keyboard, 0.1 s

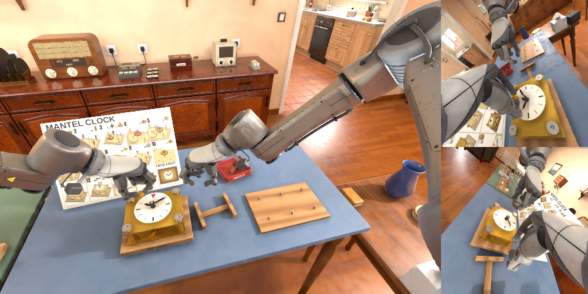R -63 481 441, -10 100 2, -99 -10 4, 15, tips 16 29 122, 18 73 124, 7 47 80, -11 43 71. L -226 478 403, 8 100 3, -85 8 -53, 3, tips 17 -37 122, 19 -63 124, 7 -48 68, -11 -47 60. Base. Camera 637, 0 61 79, 100 0 0

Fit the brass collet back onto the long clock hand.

R> d2 L> d5 f8 w1 x2
